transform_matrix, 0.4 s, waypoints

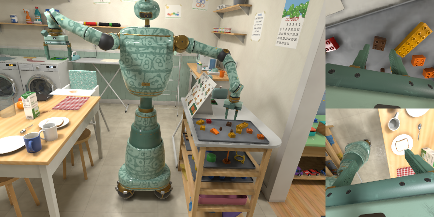R 336 -485 422, 0 0 -100, 0 -100 0, 110. L 305 580 64, -1 1 -100, 51 86 0, 46. Base. Camera 1526 45 610, -93 6 -37, 4 100 5
right matrix: 1.000 0.001 0.000 0.336 0.001 -1.000 0.001 -0.485 0.000 -0.001 -1.000 0.422; gripper: 0.110
left matrix: -0.859 0.511 -0.014 0.305 0.511 0.860 0.008 0.580 0.016 -0.001 -1.000 0.064; gripper: 0.046
base: 0.000 0.000 0.000

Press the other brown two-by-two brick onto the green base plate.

left matrix: -0.859 0.511 -0.014 0.302 0.511 0.860 0.008 0.579 0.016 0.000 -1.000 0.025
